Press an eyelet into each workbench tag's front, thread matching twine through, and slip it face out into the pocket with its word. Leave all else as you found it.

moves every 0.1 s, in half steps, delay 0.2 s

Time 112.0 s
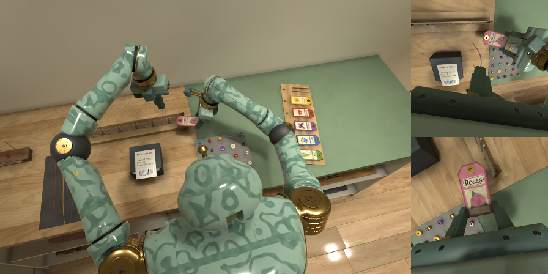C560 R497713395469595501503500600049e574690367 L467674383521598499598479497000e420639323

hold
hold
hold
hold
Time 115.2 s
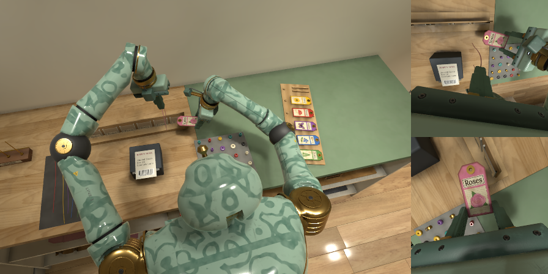C560 R497713395469595501503500600049e574690367 L467674383521598499598479497000e420639323

hold
hold
hold
hold
hold
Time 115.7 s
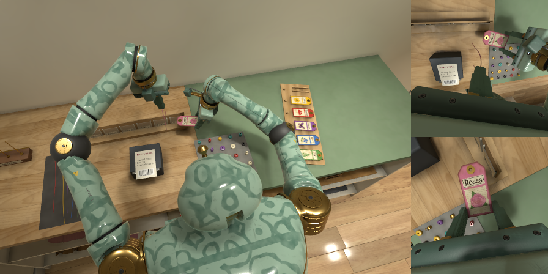C560 R497713395469595501503500600049e574690367 L467674383521598499598479497000e420639323

hold
hold
hold
hold
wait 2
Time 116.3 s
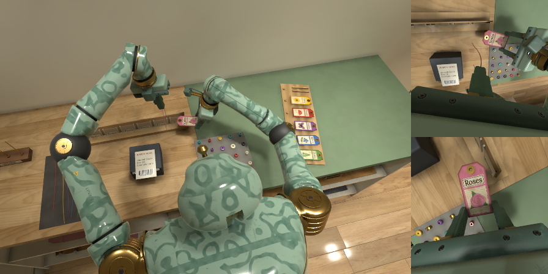C560 R497713395469595501503500600049e574690367 L467674383521598499598479497000e420639323

hold
hold
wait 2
R480498488
R460496480
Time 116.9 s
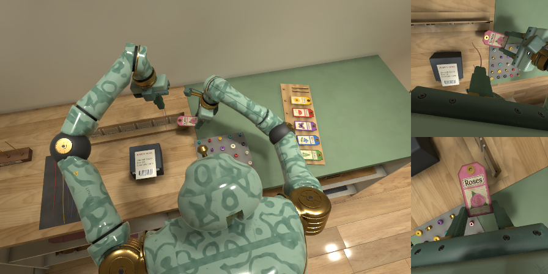C560 R497713395469595501503500600049e574690367 L467674383521598499598479497000e420639323

R448494473e456498498
R450492473e456498498
R464492480
R480494488
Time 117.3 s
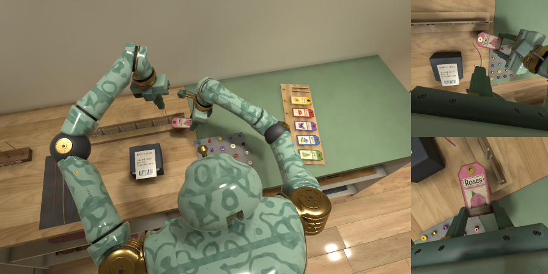C560 R490712391469595501503500600049e569690367 L467674383521598499598479497000e420639323

R491496495
hold
hold
R502498499
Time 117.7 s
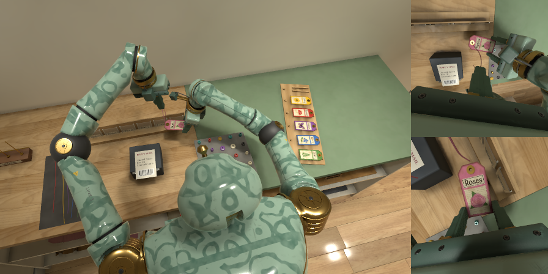C560 R485711389469595501504500600049e564689367 L467674383521598499598479497000e420639323

hold
hold
hold
R502498499
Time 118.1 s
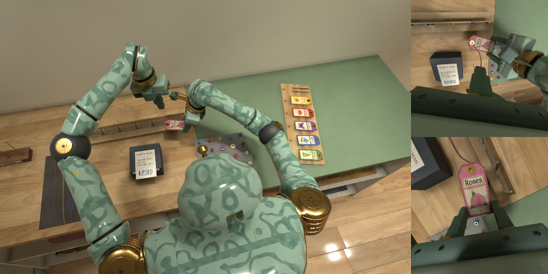C560 R485711389469595501503500600049e564689367 L467674383521598499598479497000e420639323

hold
hold
hold
hold
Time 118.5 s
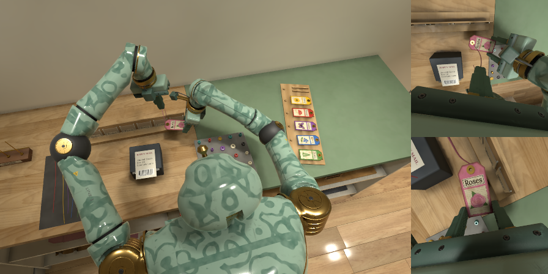C560 R485711389469595501503500600049e565689367 L467674383521598499598479497000e420639323

hold
hold
hold
hold
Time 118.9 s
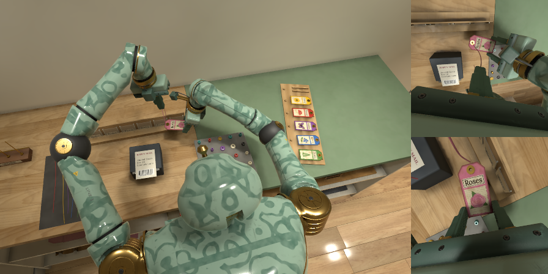C560 R485711389469595501503500600049e565689367 L467674383521598499598479497000e420639323

hold
hold
hold
hold
hold
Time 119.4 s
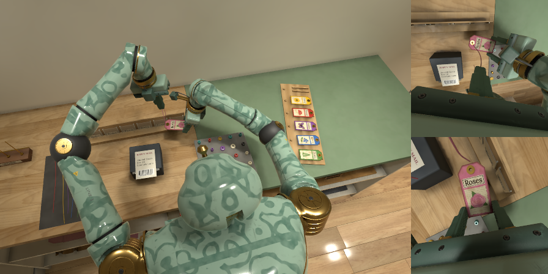C560 R485711389469595501503500600049e565689367 L467674383521598499598479497000e420639323

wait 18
R499496498
R497492499
R498492501
R498492501
R498488501
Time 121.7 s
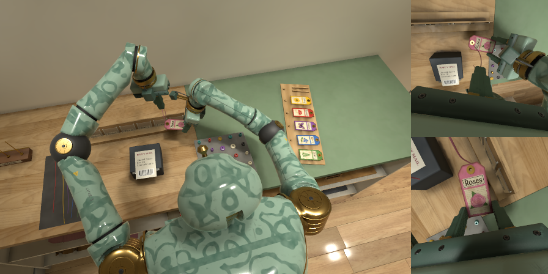C560 R485710389469595501503500600049e564688367 L467674383521598499598479497000e420639323

R498482501
R497478503
R497476503
R497476503
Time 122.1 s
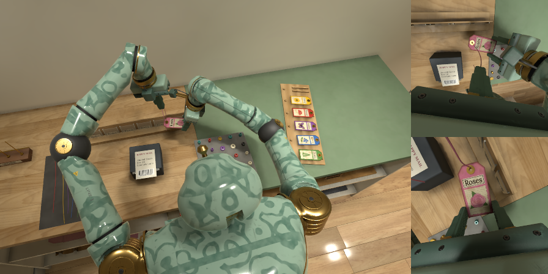C560 R484707389469595501503500600049e563686368 L467674383521598499598479497000e420639323

R497478503 L499500498
R498482501 L499506498501500497500
R498488501 L499516498500500494500
R498492501 L500530500499500487500
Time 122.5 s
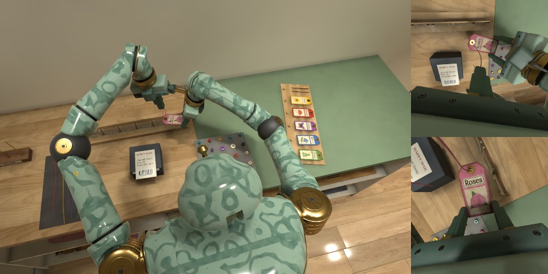C560 R484703390469595501504500600049e562682368 L467674382522598499598478497000e419639323

R500498500 L501542502501500480500
R499504498500500506500 L500552504501500476500
R499510498500500517500 L498556505499500475500
R497516499501500530500 L499554507499500481500
